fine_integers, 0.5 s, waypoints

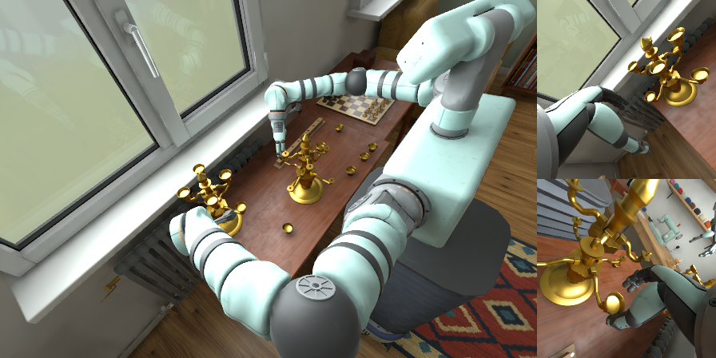R 508 18 191, 0 0 -100, -56 83 0, 53, tips 13 6 104, 20 72 105, 5 72 105. L 414 475 314, 0 -1 -100, -100 0 0, 70, tips 12 2 105, 20 -80 105, 5 -80 105. Base. Camera 37 536 909, 46 -41 -79, -76 -64 -11
50850,1809,19097,-9176,30020,-10,5315,1286,615,10442,1966,7211,10535,534,7169,10526,41403,47506,31384,22130,-22200,15,7006,1246,220,10451,1962,-8046,10517,548,-8046,10545,0,0,0

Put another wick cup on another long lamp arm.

52138,-5364,23794,-10714,29523,-50,5731,1286,415,10442,1966,7411,10535,534,7469,10526,41423,47495,31368,22121,-22202,7,7058,1255,302,10451,1959,-8066,10514,544,-8066,10545,10,-3,-4
